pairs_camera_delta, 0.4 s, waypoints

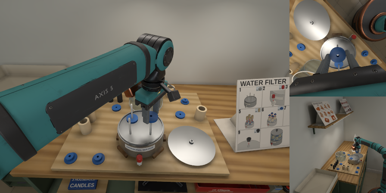R 22 64 527, 0 79 61, -60 49 -64, 48. Camera 573, 1 -79 -61

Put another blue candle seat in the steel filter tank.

position x=+0 y=+8 z=+7 rotation rx=+0.0 ry=+0.0 rz=+0.0 grip=-10
